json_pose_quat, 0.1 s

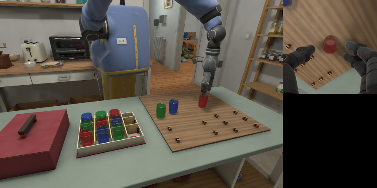R 702 206 108, 1 -1 -100, -59 81 -1, 68, tips 0 -46 176, 15 45 178, -15 44 178. Base. Camera 1199 -388 404, -82 39 -42, 42 91 1
{"arm": {"position": [0.702, 0.206, 0.108], "rotation": [0.002, -0.310, 0.951, -0.004], "gripper": 0.068, "thumb": [0.000, -0.046, 0.176], "index": [0.015, 0.045, 0.178], "middle": [-0.015, 0.044, 0.178]}, "base": [0.000, 0.000, 0.000]}

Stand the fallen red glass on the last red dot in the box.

{"arm": {"position": [0.703, 0.205, 0.108], "rotation": [0.005, -0.315, 0.949, -0.003], "thumb": [0.000, -0.047, 0.176], "middle": [-0.015, 0.045, 0.178]}}
